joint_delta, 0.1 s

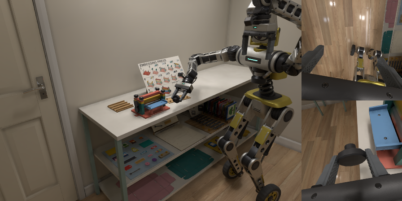R joints 65 56 -81 112 -147 42 51, 550 -167 94, 75 33 -58, 40 -92 1, 54. L joints -34 146 52 58 129 -113 16, 458 318 442, 0 0 -100, 0 -100 0, 110. Torso joints 369. Base. Camera 1205 968 622, -35 -85 -38, -92 40 -5

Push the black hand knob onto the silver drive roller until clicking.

R499502500502498499501487 L499500500500500500500500 B500500455
